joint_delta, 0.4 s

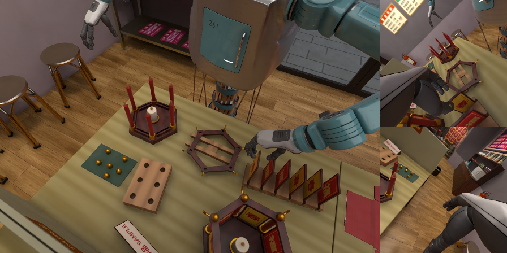R joints 19 104 -24 133 63 -47 53, 400 -380 1035, 0 0 -100, 100 0 0, 96, tips 15 -12 123, 24 105 124, 6 106 125. L joints 76 86 -85 110 115 -53 -57, 387 348 966, 0 0 -100, -37 93 0, 28, tips 15 -25 124, 24 -68 126, 6 -69 125. Torso joints 342. Base. Camera 762 377 1500, -47 -38 -80, -66 75 3

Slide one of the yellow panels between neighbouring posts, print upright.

Ri500500500m500500500 L483492491491498521486490t500495500i500505500m501504500
